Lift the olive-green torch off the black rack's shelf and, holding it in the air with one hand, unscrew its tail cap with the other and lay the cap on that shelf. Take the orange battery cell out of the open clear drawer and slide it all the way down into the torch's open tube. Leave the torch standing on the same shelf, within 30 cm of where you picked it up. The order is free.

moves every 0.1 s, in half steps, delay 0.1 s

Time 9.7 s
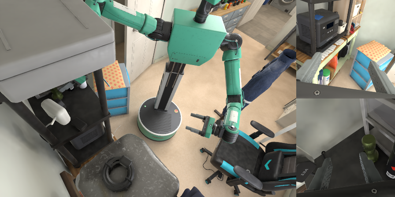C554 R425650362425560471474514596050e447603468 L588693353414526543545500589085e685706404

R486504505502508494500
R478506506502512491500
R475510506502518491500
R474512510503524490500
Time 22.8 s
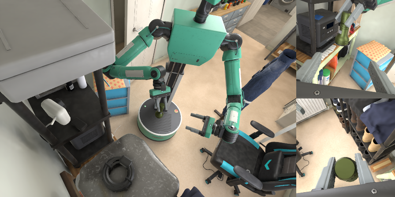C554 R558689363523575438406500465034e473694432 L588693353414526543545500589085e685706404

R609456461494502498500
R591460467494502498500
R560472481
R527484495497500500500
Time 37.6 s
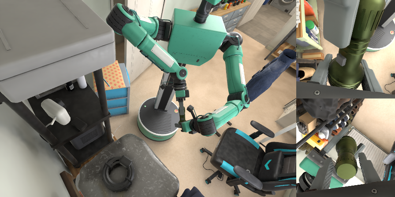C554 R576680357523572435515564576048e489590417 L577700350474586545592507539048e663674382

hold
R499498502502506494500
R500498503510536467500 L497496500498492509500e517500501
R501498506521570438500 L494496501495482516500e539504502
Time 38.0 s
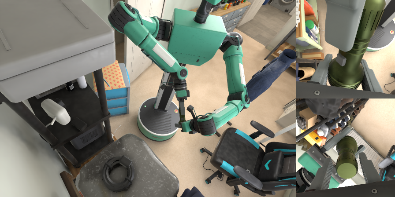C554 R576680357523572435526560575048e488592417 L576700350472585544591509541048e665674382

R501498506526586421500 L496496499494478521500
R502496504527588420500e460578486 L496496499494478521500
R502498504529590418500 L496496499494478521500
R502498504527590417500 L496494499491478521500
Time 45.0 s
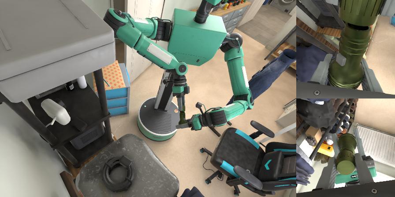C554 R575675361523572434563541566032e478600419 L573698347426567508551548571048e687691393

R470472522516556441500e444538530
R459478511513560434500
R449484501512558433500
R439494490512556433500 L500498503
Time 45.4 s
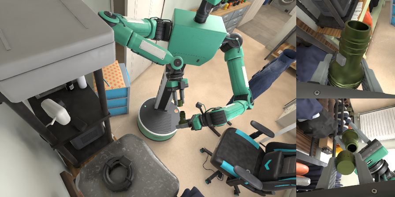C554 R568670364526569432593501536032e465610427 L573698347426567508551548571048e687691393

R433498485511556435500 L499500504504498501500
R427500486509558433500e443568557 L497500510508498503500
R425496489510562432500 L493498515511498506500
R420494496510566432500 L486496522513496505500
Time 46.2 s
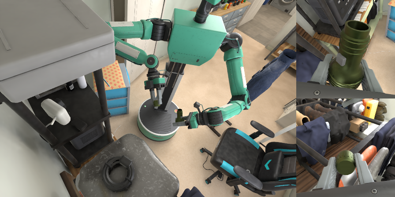C554 R535669360518557420543422454032e444633452 L567698353421560515545539580048e683696395

R405498514515572435500e476516563 L455486544524494511500
R402500518517570440500e482514559 L450482547524494511500
R403500520516570441500e487510556 L446482549524492511500
R403500523516568444500 L443478550523492513500
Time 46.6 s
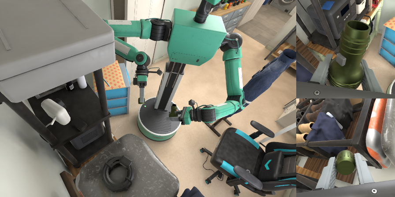C554 R514669363504562421478424439032e440636466 L556695362416550521538527588048e677700397

R405500527513566447500 L441478553524494511500
R405500527514564450500 L441476553524494511500
R407500528513562451500 L439474552521494512500
R409500528515562455500 L442476548520494510500
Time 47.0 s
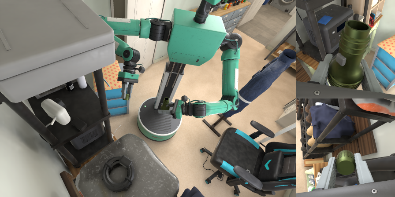C554 R494670367494570429427448456032e438639479 L543691372411539524532514594048e668705399

R413502526516560457500 L443476547518496509500
R416506520518558461500 L445476544517496508500
R418512514520556465500 L448476541512496507500
R424518504525554469500 L452478536508498506500
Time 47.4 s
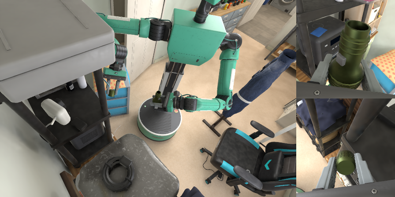C554 R475671372489581442403478489032e437639485 L531686381408531526529504596048e659707401

R428524495529550472500 L457478532505498504500
R439526488530544478500e505488451 L463482527
R449528488528536481500 L469482524
R465526490521528486500 L474486520
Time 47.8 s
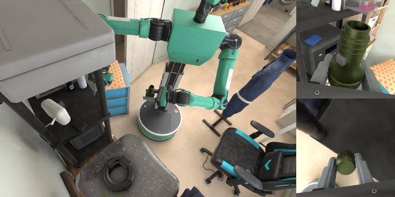C554 R460677370490593464402497520032e438638477 L522683387408528526527501596048e652706401

R477528494517520491500 L478488518
R487522497511512496500 L486490515
R494518498507506498500 L493492509
R498514499503504500500
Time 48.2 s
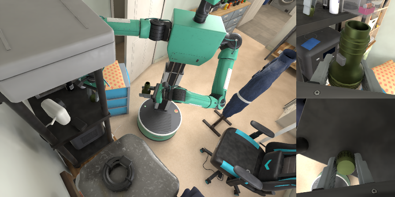C554 R455682368492597475405500532032e438638473 L517681390408528526527502596048e649705400

R502508501 L503496502
R503502502
hold
hold
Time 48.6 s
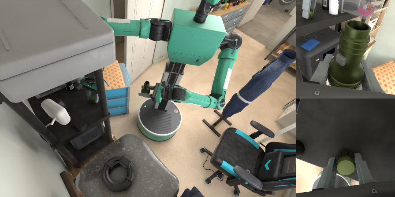C554 R454684368492597477406500534032e439638472 L517681390408528526527502596048e649705400

hold
hold
L503498502
hold
hold
R503500502500500500514
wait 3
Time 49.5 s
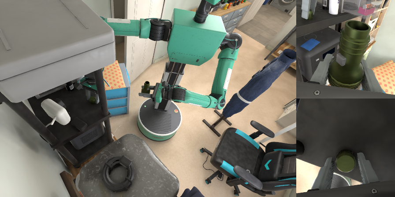C554 R454685368492597477406500534046e439638472 L517681390408528526527502596048e649705400

R505490507
R507476511497500500500
R513458523490504500500
R519446538480510497500
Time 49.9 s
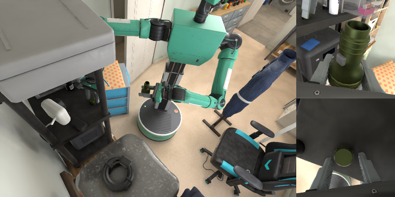C554 R455682369492597476406500534046e438638474 L517681390408528526527502596048e649705400

R525440555472516491500 L505496504
R529442571464520482500
R527444579460526474483 L503498502500500500500
R522448588462532465500
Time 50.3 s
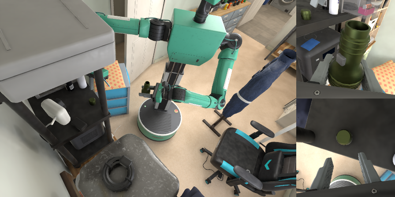C554 R460671381496590456412517544046e437641497 L517680390408528526527502596048e649705400

R513452594468536460500e525536634
R500454594476542459500e531540623
R486456593486546459500e534540600 L503496502
R473458593495550461500e534530580
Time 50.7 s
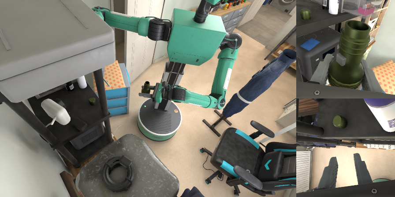C554 R461662397503579439431546556029e442647517 L517681390408528526527501596048e649705400

R461464592506552464500e528528565
R457470588513556467500
R453480583520558468500
R451488576527558468500
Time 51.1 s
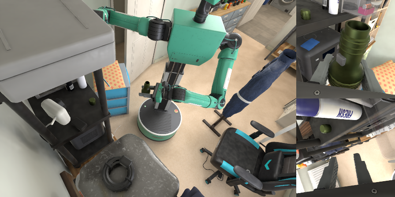C554 R452654418499580440476558578029e449652534 L517681390408528526527501596048e649705400

R450496570534558473500e497482498
R452506564539562480500e491474485
R451514556544566486500e484470472
R447520548549572490500e478462457
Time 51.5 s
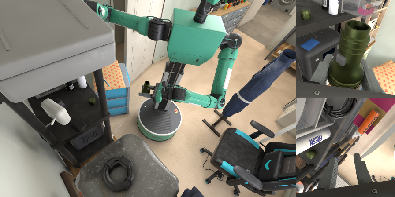C554 R442654431493592462522538590029e448648533 L517680390408528526527501596048e649705400

R446524539547572489500e476458456
R451522527538566484500e484448465 Le495500496
R462520519528554481500e492448478 L503498502
R473512512514540483500e495458483
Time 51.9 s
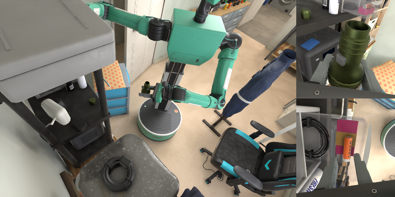C554 R432659438492599492561511578029e445641527 L517681390408528526527501596048e649705400

R487508507504524488500e499474494
R496502505501510496500e500490500
hold
hold
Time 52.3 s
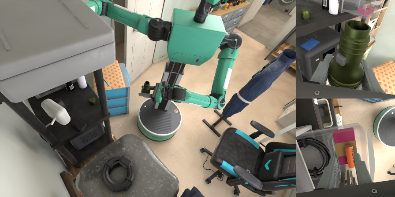C554 R428661439500600500576500565029e445635527 L517681390408528526527501596048e649705400

hold
hold
R503500502500500500497
R506506505e502490501
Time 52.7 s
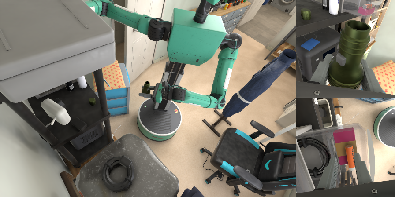C554 R428661439500600500576500565029e445635526 L517681390408528526527501596048e649705400

R509516505500502500500e506484512
R509524505e505484509
R509530505499502502500
R509536505
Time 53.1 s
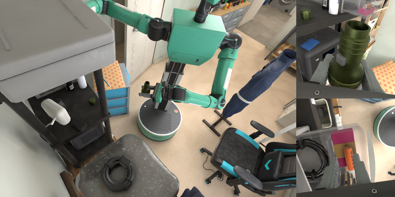C554 R429666439500600500577500564026e446632529 L517680390408528526527501596048e649705400

R508538503500502500500
R505538504
R503532502
R503526502
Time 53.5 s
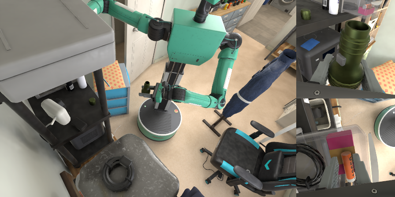C554 R429674440500600500577500563026e447631531 L517681390408528526527501596048e649705400

R503516502
R503510502
hold
hold
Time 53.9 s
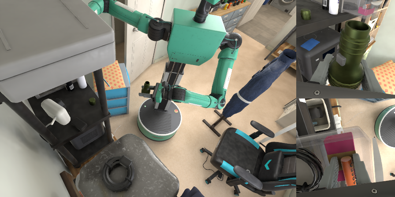C554 R429677439500600500577500563026e447631531 L517681390408528526527501596048e649705400

R502502501500500500474
hold
hold
hold
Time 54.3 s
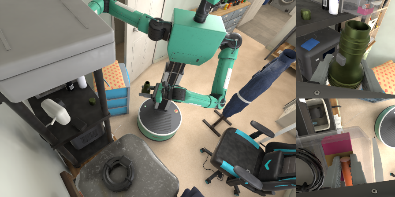C554 R429677439500600500577500563017e447631531 L517681390408528526527501596048e649705400

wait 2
R503488502
R502472501499498502500
R502456497496492505500
R503444492495486509500e493512487
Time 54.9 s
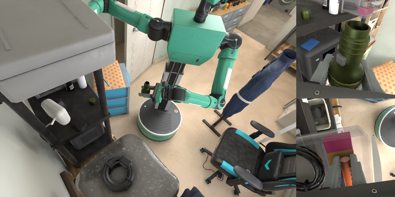C554 R429673439499600499576502565017e447631531 L517681390408528526527501596048e649705400

R507436485492478514500e493510487
R510432475486468517500e493510487
R514438465477458520500
R522442459471450521500
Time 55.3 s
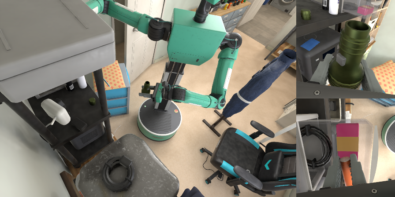C554 R430660433489599487559517579017e446633529 L517681390408528526527501596048e649705400

R534448453464444520500
R547452450459440516500
R562458450457438512500e508528522
R575462450456436511500e508532519
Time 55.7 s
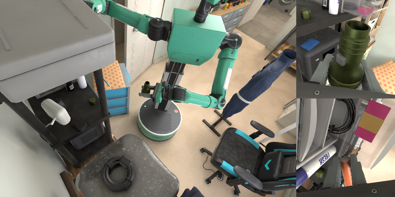C554 R439651423489590457519545587017e448637533 L517681390408528526527501596048e649705400

R585466450456436511500e506534518
R592470450453434511500e507534513 Le496498499
R601474452453432511500e505534509
R604474455452432513500e501534498
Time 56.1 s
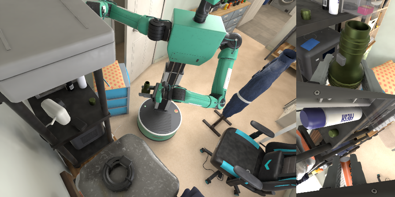C554 R455645414506574432482567572017e449642535 L517681390408528526527501596048e649705400

R606476456452432516500e496532489
R603480456450432515500e490536477
R605482457449432513500e486530469
R602482461450434512500e481526452
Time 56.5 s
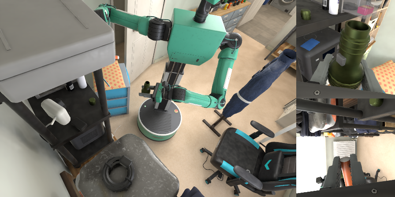C554 R478641403540547421446581521017e447650532 L517681390408528526527501596048e649705400

R601482462449436511500e478520444
R600484464449436511500e473512433
R598486465448440508500e472502425
R599484468449444506500e473488415
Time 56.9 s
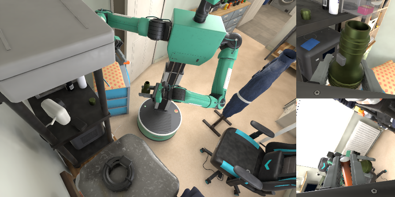C554 R496638396567527431441576472017e444653523 L517681390408528526527501596048e649705400

R596486471448446505500
R591488475448448505500
R583492479446450504500
R575500485445450505500
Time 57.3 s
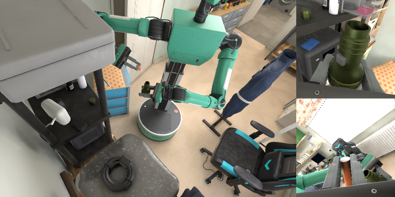C554 R517636389591506459462552423017e438645499 L517681390408528526527501596048e649705400

R559506493445450505500
R544512499447450506500
R529516505451456505500
R519516508458462502500e510466422
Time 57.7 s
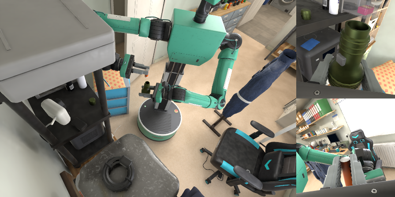C554 R526638388600500492492518402017e438635480 L517681390408528526527501596048e649705400

R511514509467470500500
R507510508474478500500
R503506505486488502500
hold
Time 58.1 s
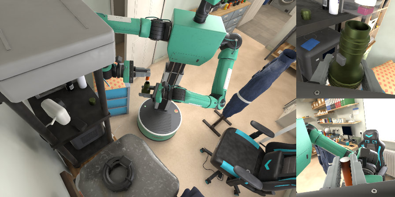C554 R527641389600500508508500400017e439631471 L517681390408528526527501596048e649705400

R502498504
R503498505500500500500
hold
R506502502
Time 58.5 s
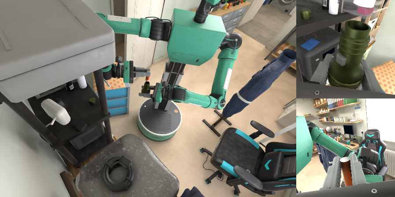C554 R527641389600500509509499400017e439631471 L517681390408528526527501596048e649705400

R506506502
R506512502498500499500
R506516502
R506518502
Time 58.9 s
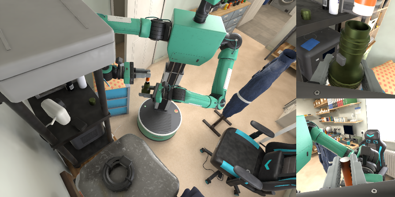C554 R527644389600500509509499400017e439632470 L517681390408528526527501596048e649705400

R506516502499500502500
R505514504
R505512504
R503510502
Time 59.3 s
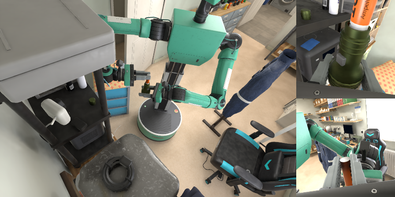C554 R528647389600500509509498400017e439632470 L517681390408528526527501596048e649705400

R503506502
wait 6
R505498504
hold
hold
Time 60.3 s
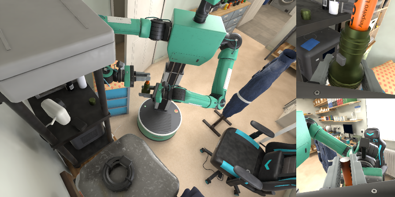C554 R528649389600500509509498400017e439633470 L517681390408528526527502596048e649705400

R503498502
hold
R503502502
R503508502
R503516502
R503524502
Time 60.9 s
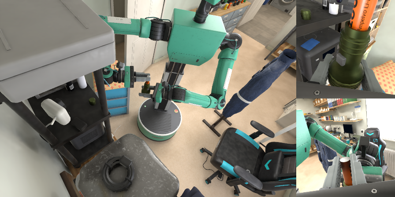C554 R528650389600500509509498400017e439633470 L517681390408528526527501596048e649705400

R503528502
R503526502e504496485
R503520502e502494491
R503512502
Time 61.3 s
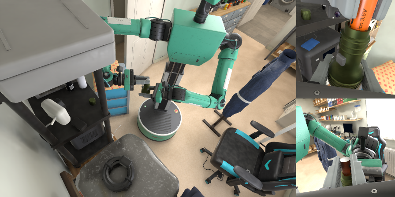C554 R528656388600500509509498400017e440633468 L517681390408528526527501596048e649705400

hold
R505500504500500500540
R505500504500500500540
R503500502499500502540
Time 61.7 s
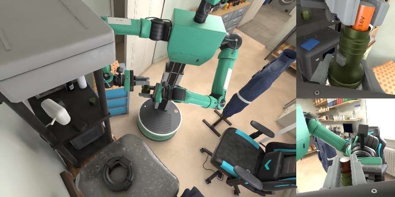C554 R528657389600500509509498400038e440633468 L517681390408528526527501596048e649705400

R503498502499500502520
hold
hold
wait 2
R503500502500504503500
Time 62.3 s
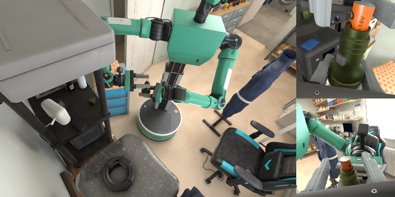C554 R528657388600500509509498400058e440633468 L517681390408528526527501596048e649705400

R504502501501510508500
R508506499505520517500
R511510499507528523500
R510514497508532529500
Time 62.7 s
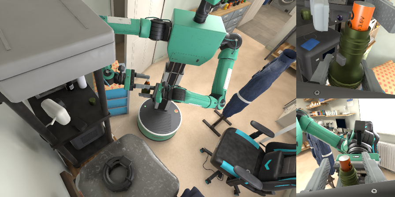C554 R529659388599511496496501400058e438634474 L517681390408528526527501596048e649705400

R508516499508534532500
R508516496507536533500
R508516496507536533500
R507516498508536532500
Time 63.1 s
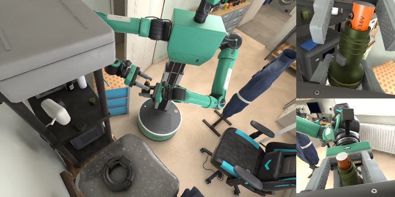C554 R530662387592531476474503403058e437636482 L517681390408528526527501596048e649705400

R507514498509536530500
R507512498506530525500
R508512496504522518500
R508510496503512512500e500496487
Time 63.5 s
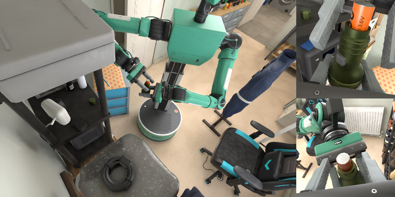C554 R531666386576550458451500413058e437636486 L517681390408528526527501596048e649705400

R510504497502504507460e498502486
R507502501500502503460e501504488
R503500502500500500460e501500496
R505498507500500500472e501494498
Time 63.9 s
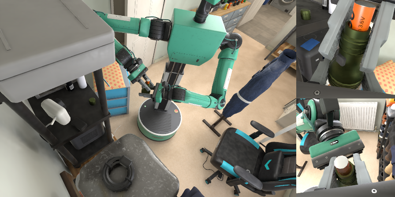C554 R532667385573552456449499414028e437636484 L517681390408528526527502596048e649705400

Re500498497
hold
hold
hold
